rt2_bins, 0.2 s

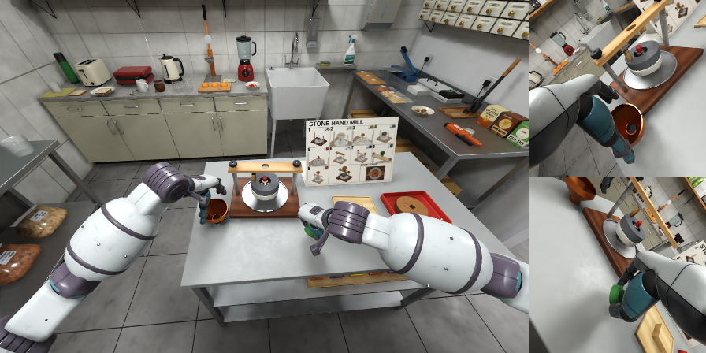R 508 -163 60, 10 -19 -98, 87 49 -1, 23, tips 21 29 153, 22 90 154, 9 55 79. L 586 198 105, 0 0 -100, -96 30 -1, 119, tips 22 12 152, 34 -127 155, 9 -128 155. Base. Head 1 44. Camera 129 1 689, 72 1 -69, 1 -100 0

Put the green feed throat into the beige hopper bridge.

0 128 126 128 153 142 129 239 128 128 128 128 128 128 128 128 128 128 128 128 128 128 128 0 128 128 128 128 128 128 128 128 128 128 128 128 128 128
